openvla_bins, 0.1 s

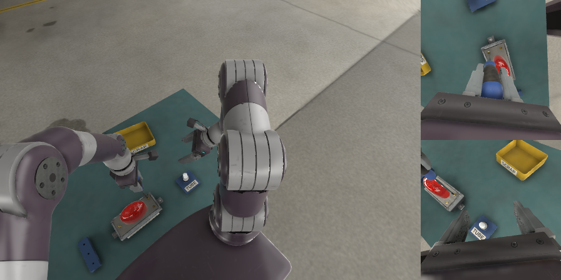R -101 40 801, -73 36 58, 5 -82 57, 85. L -248 149 702, 3 59 81, 18 79 -58, 30. Base. Camera 857, 0 -58 -82

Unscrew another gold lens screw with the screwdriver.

128 128 128 128 128 128 231 127 126 125 129 137 141 57 128 128 128
